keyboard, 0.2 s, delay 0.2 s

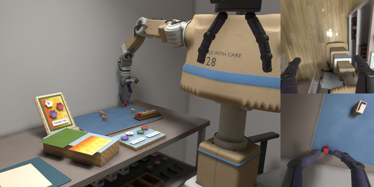R -79 459 1635, 0 100 -2, -54 -1 -84, 29, tips 0 -23 146, 0 23 147. L 190 74 581, 0 100 0, -68 0 73, 126, tips 0 75 146, 0 -74 147. Base. Camera 511, 1 25 97, 100 -2 0

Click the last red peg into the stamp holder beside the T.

R> d1
